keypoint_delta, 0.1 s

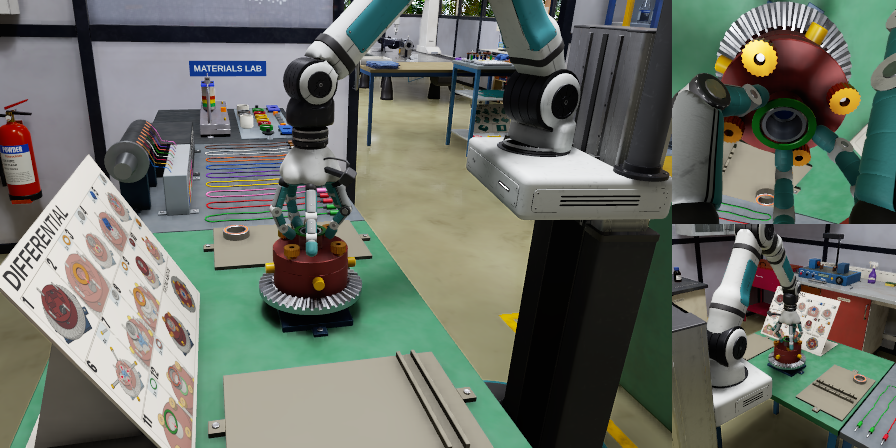R -36 363 881, 1 100 -1, -97 1 25, 53, tips 0 -34 146, 108 -35 133, 20 28 146, -20 28 147, -103 -34 137. Base. Camera 513, 1 37 93, 100 -2 0

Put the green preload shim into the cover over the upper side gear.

R500506500485500503514500496t500502499i500500500m499498499r501497499l496499496 B500500500
